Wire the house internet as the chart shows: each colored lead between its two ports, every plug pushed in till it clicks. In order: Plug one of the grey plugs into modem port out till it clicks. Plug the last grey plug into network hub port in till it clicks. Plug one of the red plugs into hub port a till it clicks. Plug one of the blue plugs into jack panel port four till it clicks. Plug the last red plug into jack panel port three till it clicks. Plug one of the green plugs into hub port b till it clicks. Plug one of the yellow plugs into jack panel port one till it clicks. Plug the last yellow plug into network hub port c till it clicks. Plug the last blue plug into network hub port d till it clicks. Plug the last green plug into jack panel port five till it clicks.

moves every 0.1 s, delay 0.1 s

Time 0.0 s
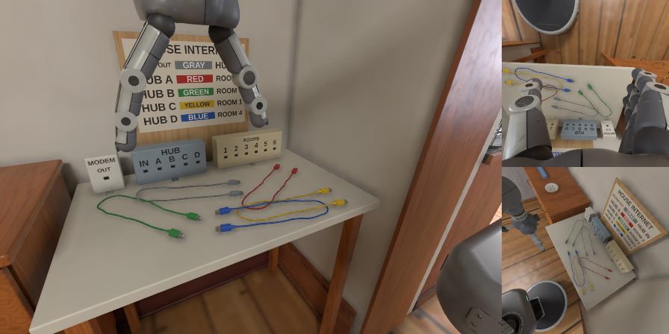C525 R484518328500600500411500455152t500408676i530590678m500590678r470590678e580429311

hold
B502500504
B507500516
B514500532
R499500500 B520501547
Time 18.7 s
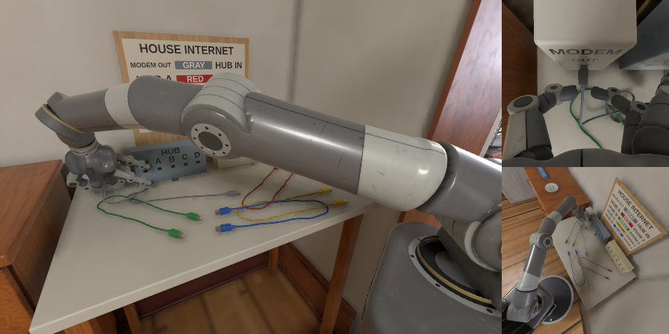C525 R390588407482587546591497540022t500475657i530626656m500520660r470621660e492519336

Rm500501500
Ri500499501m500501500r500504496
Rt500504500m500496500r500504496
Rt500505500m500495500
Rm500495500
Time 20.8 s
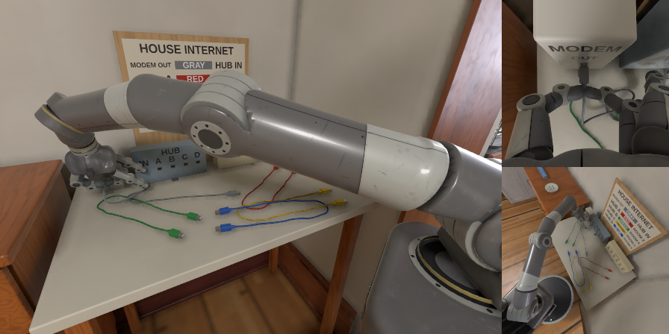C525 R390588407483587546591497540000t500486658i530608670m500508661r470607670e492519336

R496500509t500504498i500502498m500494496r500504497
R496500511i500502499m500492496
R496500514t500505498i500501499r500502498
R496500517i500501499m500490496r500501499
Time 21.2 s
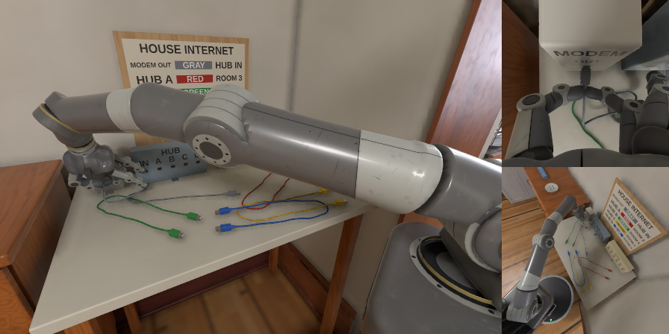C525 R388588408483587546591497541000t500486657i530611668m500510660r470611668e492525339

R497500518t500505498m500489495
R498500519m500487495e504534524
Rt500504499e504528521
Rt500504499m500484495
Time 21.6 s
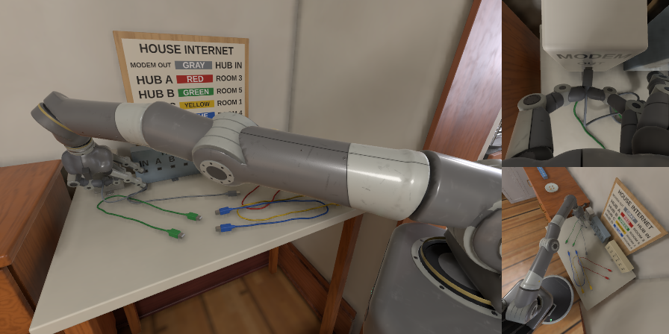C525 R388589408483588545592497540001t500489655i530611667m500513658r470612667e492538346

R501499519t500504499m500483495
hold
Rt500505498i500499501m500482494r500499501
R501499521
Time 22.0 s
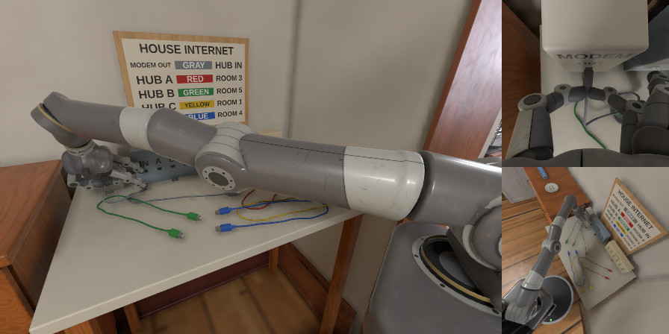C525 R388589408483587545592497540001t500489655i530611667m500513658r470612667e492539347

R501499522t500506498i500498501m500480493r500497502e504498506
Re504500507
Ri500498501m500479492e503496507
Rt500507498i500498501m500478492r500498501e503490504
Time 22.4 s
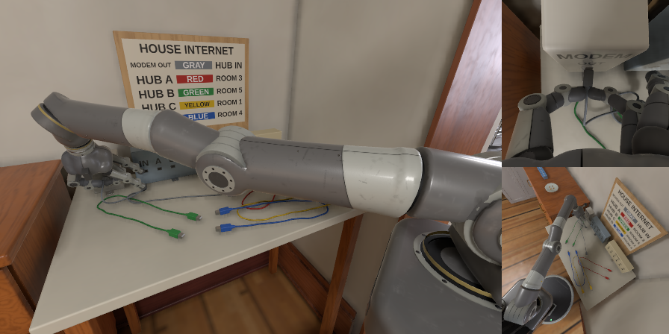C525 R387589408483587546592497540001t500489655i530609669m500513658r470609669e492542347

Re503490505
Rt500508497i500498502m500477491r500497502e503490506
R501499522i500498502m500476490e504490504
Re503490506
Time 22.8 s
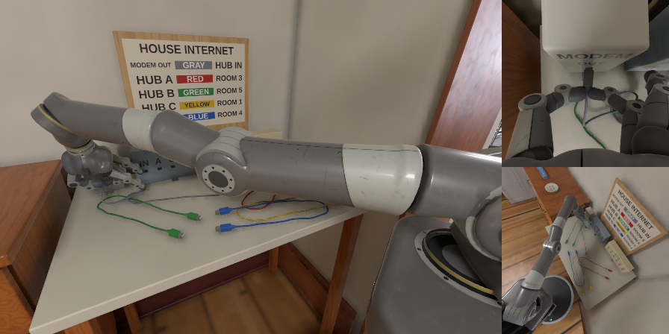C525 R387589408483587546592497540001t500489655i530607670m500513658r470607670e492542347

R501498522t500509496i500497501m500475489r500497501e504490505
hold
Rt500510495i500498501m500473488r500497501
hold
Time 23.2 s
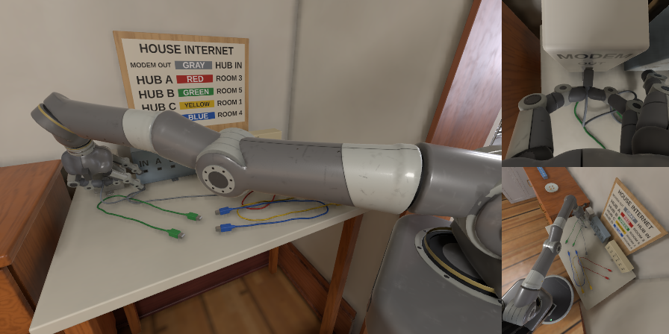C525 R387589408483587546592497540001t500489655i530604672m500513658r470604671e492542347

R502498522i500498501m500472487r500498502
R503498523
Rt500511494i500497502m500471485r500497502
hold
Rt500513493i500497501m500470484r500497501
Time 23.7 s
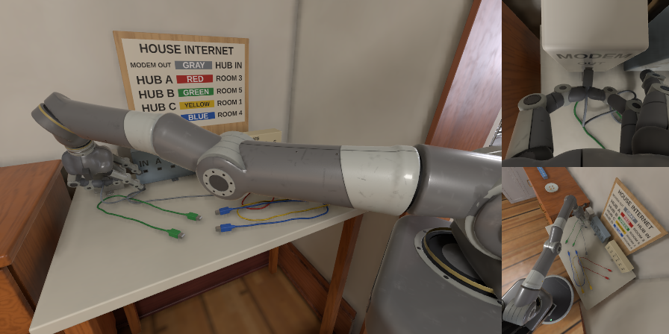C525 R388589408483587546592497540000t500489655i530601673m500513658r470602673e492544348

R503499523i500497501r500497501
Rm500469483r500497501
hold
Rt500515492i500498501m500470482r500497501
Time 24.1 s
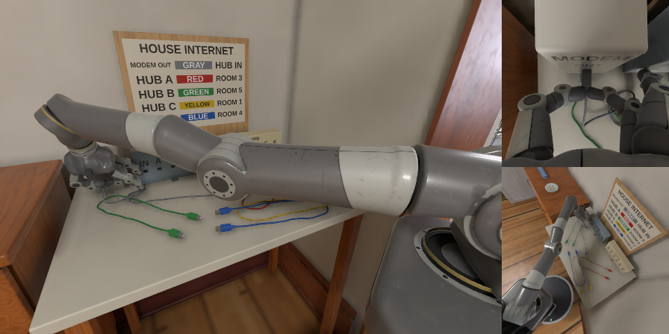C525 R388590409483587546591497541000t500489655i530598674m500511658r470599674e493544348

R499495516m500469481r500497501
R498495510
R499496508i500497501r500498501
hold
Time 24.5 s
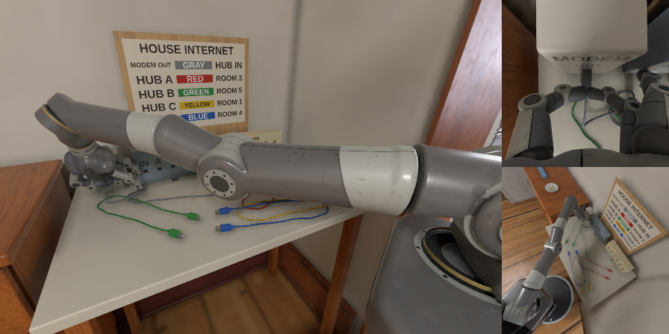C525 R388590409484587546591496541000t500489655i530597675m500511658r470596675e493545348

hold
R499494506499500501500m500470482r500500501
R501493503497500500500t500508495i500508497m500480488r500508497
R502493501497500499500t500495500i500519490m500499497r500517491
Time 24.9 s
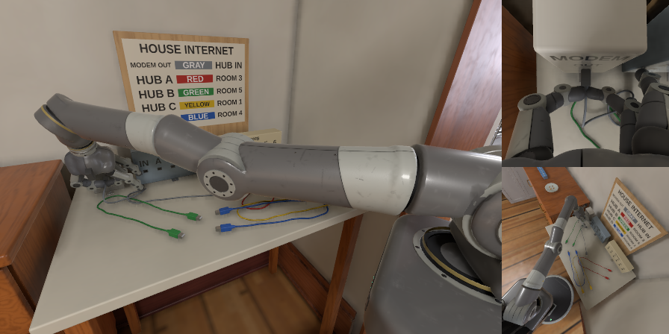C525 R389589409484588545591496541000t500488656i530595676m500510659r470596676e493543348

R504494498497500498500t500485502i500523487m500514500r500522486
R503490495t500484503i500518487m500517501r500521485
R502485492498501500500t500487502i500513490m500515502r500514489
R501479491t500494500m500506501
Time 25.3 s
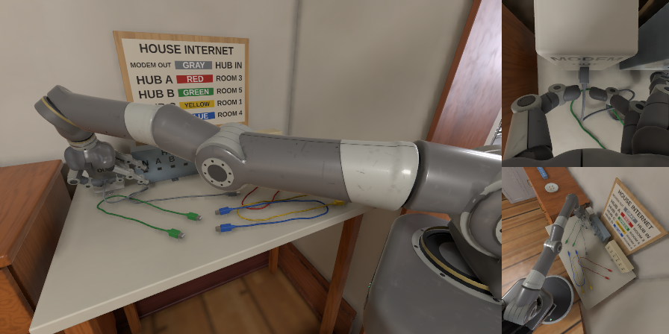C525 R390586407485590541591496541025t500475659i530619662m500523660r470620661e492539348

R500474492500500500500t500499499m500501500
R500474494
R500477496501500500500
R500485497
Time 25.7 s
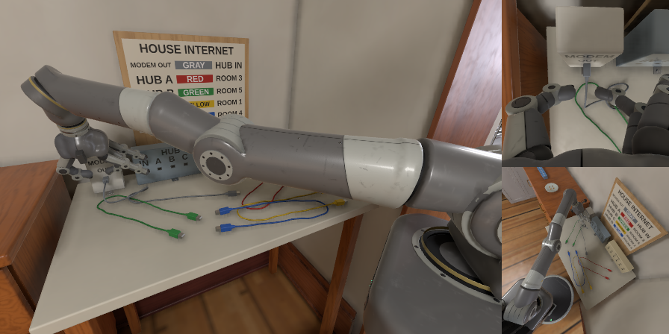C525 R389575404485590541591497541031t500472658i530625657m500526660r470625657e492533346

R500492498
R500497499
hold
hold
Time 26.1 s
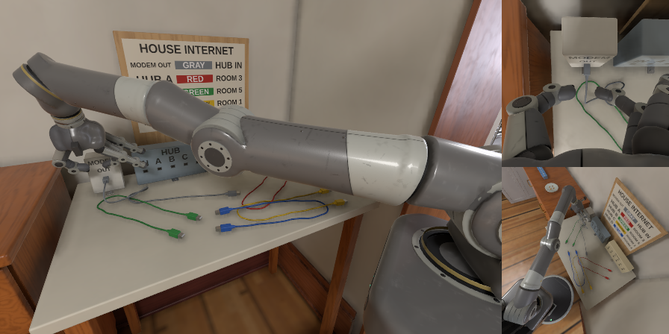C525 R389572403485590542591496541031t500472658i530625657m500526660r470625657e492531346

hold
hold
R499499498501500500500
R498500497
R498500496
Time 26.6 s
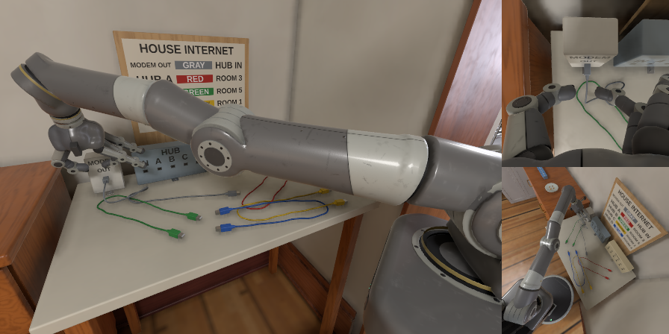C525 R389572402485589543591496541031t500472658i530625657m500526660r470625657e492530345

R498499495501500499500
R498500493502499499500e498483491
R498500492502499499500e498483491
R498499492e499482489
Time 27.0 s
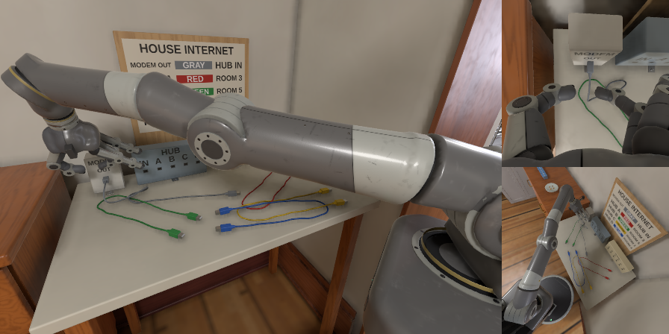C525 R388572400486588544591494541031t500472658i530625657m500526660r470625657e492525341

R499498492501500500500e500479487
R502499492502500499500e501478486
R503499492502500499500
R505498492
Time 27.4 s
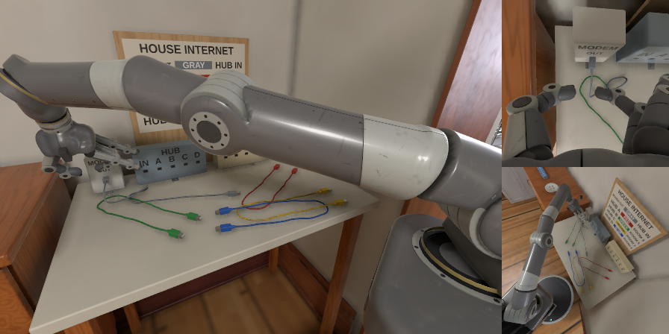C525 R388572396487588546591492541031t500472658i530625657m500526660r470625657e492515335

R507498492502501500500
R510498492e505473481
R512498494501502500500e507476481
R514498495501502501500e507475483
